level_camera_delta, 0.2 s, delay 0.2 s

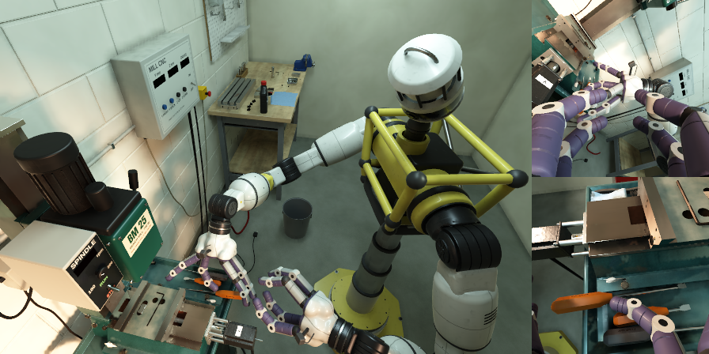R -220 1017 526, -17 79 -59, -95 3 31, 202, tips 29 -158 208, 29 164 206, -29 -8 221, -29 -164 206. L -1 867 456, -81 10 58, 22 -86 46, 51, tips 29 39 234, 29 -38 234, -29 -38 234, -29 38 234. Camera 1065, 0 64 76, 100 0 0

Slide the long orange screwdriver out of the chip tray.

R503466497500499499500t500500500i500500500m500515504r500500500 L502556520518491489501t500501500i500500500m500500500r500500500
